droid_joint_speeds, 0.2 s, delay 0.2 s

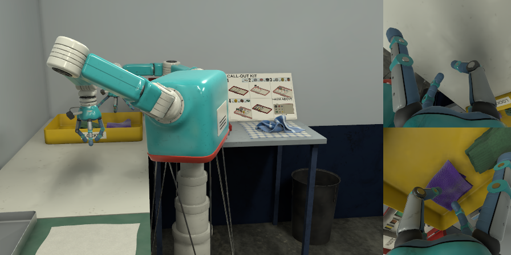R joints 74 72 -64 83 -89 87 -84, 537 -416 117, 7 -1 -100, 36 -93 3, 30, tips 0 -22 123, 96 0 108, 0 21 123, -93 0 112. L joints 121 74 -108 135 -70 67 104, 325 227 159, -1 0 -100, 87 49 -1, 24, tips 0 19 123, 92 0 112, 0 -19 123, -95 0 109. Torso joints 379. Base. Camera -384 1456 573, 25 -93 -26, -97 -26 0

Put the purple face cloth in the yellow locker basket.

[-0.11, -0.19, -0.05, -0.54, -0.02, -0.13, 0.25, 0.71, 0.000, 0.000, 0.000, 0.000, 0.000, 0.000, 0.000, 0.000, 0.000, 0.000, 0.000, 0.000, 0.01, 0.02, 0.00, 0.03, 0.00, 0.00, 0.02, 0.81, 0.000, 0.000, 0.000, 0.000, 0.000, 0.000, 0.000, 0.000, 0.000, 0.000, 0.000, 0.000, 0.000, -0.005, 0.000, 0.00]
